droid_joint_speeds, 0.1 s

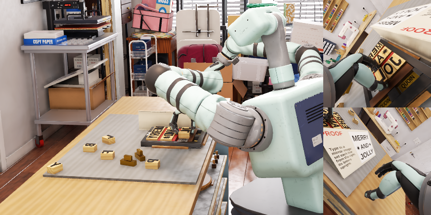R joints 96 85 -71 80 133 -71 -1, 622 -359 120, 0 0 -100, 81 59 0, 53, tips 13 6 104, 18 72 105, 3 72 106. L joints 121 22 -90 90 116 -118 159, 517 -59 41, -3 4 -100, -88 -47 1, 37, tips 12 -11 104, 18 -61 105, 4 -61 105. Torso joints 146. Base. Camera -658 1323 617, 66 -71 -26, -74 -67 -3

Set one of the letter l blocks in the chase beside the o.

[0.00, 0.00, 0.00, 0.00, 0.00, 0.00, 0.00, 0.34, 0.000, 0.000, 0.000, 0.000, 0.000, 0.000, 0.000, 0.000, 0.000, 0.04, 0.04, 0.02, 0.00, 0.05, -0.02, -0.03, 0.50, -0.002, 0.012, 0.000, -0.002, -0.009, 0.000, 0.002, -0.009, 0.001, 0.000, 0.000, 0.000, 0.00]
